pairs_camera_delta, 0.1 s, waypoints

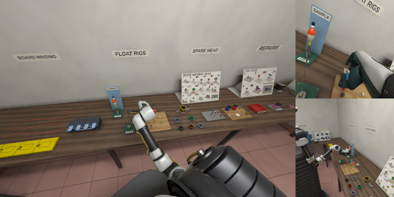R -65 91 760, -24 50 83, -5 -86 50, 17, tips 17 24 106, 17 70 107, 7 43 74, -10 40 66, -21 39 59. Base. Head -34 40. Camera 708, 1 -75 -66

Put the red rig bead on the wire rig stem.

position x=+16 y=+2 z=+8 rotation rx=-2.2 ry=+6.1 rz=+7.4 grip=-2 thumb thumb_x=+0 thumb_y=+2 thumb_z=-1 index index_x=+0 index_y=-3 index_z=-1 middle middle_x=+0 middle_y=+0 middle_z=-1 ring ring_x=+0 ring_y=+1 ring_z=-1 little little_x=+0 little_y=+1 little_z=-1 | base forward=+0 left=+0 turn_left=+0.0 | head pan=+0.5 tilt=-0.2
